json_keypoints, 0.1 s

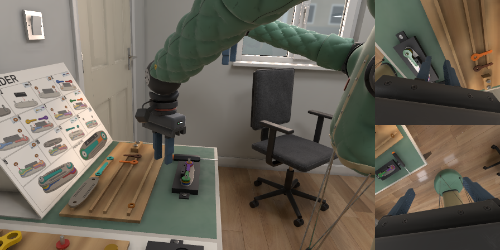R 538 83 1114, 0 0 -100, 0 -100 0, 110. L 625 409 883, -1 0 -100, 93 -38 -1, 29. Base. Camera 360 993 1190, 31 -89 -32, -94 -34 4
{"right": {"points": [538.5, 83.2, 1233.7, 538.2, 148.0, 1113.5, 538.1, 18.0, 1113.8]}, "left": {"points": [625.6, 408.7, 1003.4, 647.4, 400.1, 883.2, 602.4, 418.4, 883.6]}, "base": [0.0, 0.0, 0.000]}

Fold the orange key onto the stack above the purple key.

{"right": {"points": [537.8, 84.0, 1234.0, 537.6, 148.6, 1113.8, 537.5, 18.6, 1114.2]}, "left": {"points": [671.6, 396.7, 1002.3, 688.5, 379.3, 882.3, 655.4, 414.9, 882.3]}}
